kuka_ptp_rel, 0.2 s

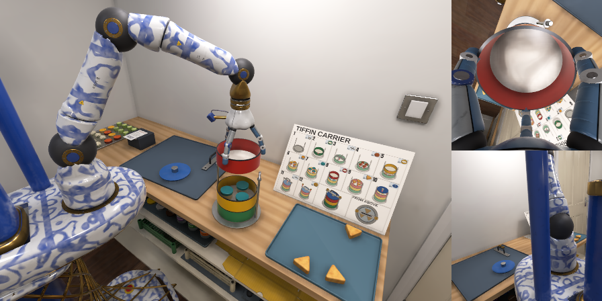R joints 11 25 -19 91 9 65 -50, 495 -202 272, 0 0 -100, 95 31 0, 142, tips 0 -82 146, 70 38 147, -70 39 147. Torso joints 579. Base. Camera 46 -694 648, 54 68 -50, 78 -62 0

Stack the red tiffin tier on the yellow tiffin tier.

PTP_REL {A1 0.11, A2 0.41, A3 0.15, A4 1.00, A5 0.16, A6 -1.40, A7 -0.17}
GRIP(130.1)
SET_index({index_x 1.1, index_y 0.3, index_z -0.1})
